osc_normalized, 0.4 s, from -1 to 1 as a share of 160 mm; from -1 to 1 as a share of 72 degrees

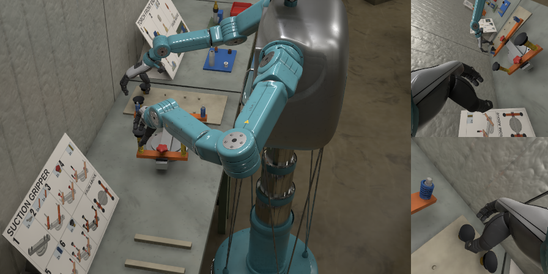R 592 -242 925, 1 1 -100, 98 20 1, 66, tips 15 6 124, 24 87 125, 7 88 126. L 429 261 1122, 42 2 -91, -36 92 -15, 52, tips 16 -13 125, 24 -80 125, 6 -80 125. Base. Camera 20 1511 2167, 13 -77 -63, -99 -17 1

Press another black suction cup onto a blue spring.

[0.003, 0.000, -0.014, 0.004, 0.008, -0.010, -0.38, 0.000, 0.000, 0.000, 0.000, 0.000, 0.000, 0.000, 0.000, 0.000, 0.000, 0.000, 0.000, 0.000, 0.000, 0.000, -0.09, 0.000, 0.000, 0.000, 0.000, 0.000, 0.000, 0.000, 0.000, 0.000, 0.000, 0.000, 0.000]
